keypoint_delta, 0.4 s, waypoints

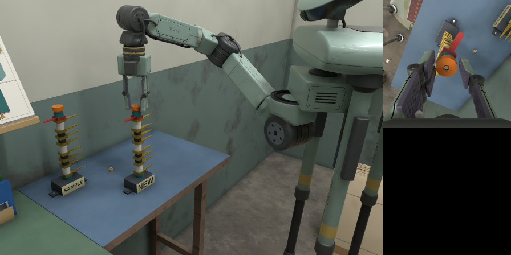R -159 319 935, 0 100 0, -99 0 12, 37. Base. Camera 608, 1 39 92, 100 -3 0

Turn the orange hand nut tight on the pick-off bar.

R514458499513500498487500501 B500500500
